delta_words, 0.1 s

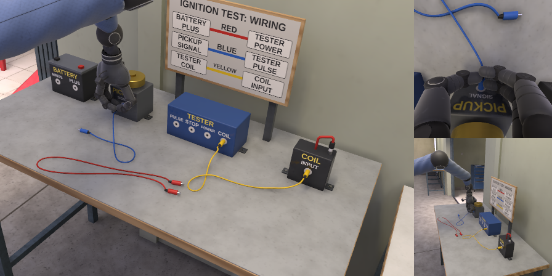R -239 728 1248, 3 100 7, -89 0 45, 0, tips 0 -13 159, 15 1 157, -15 11 162. Base. Camera 778, 4 55 84, 100 -8 0

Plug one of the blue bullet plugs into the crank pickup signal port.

R right 1 away 2 tipaway 0t500499500i500501499m500501500 B500500500
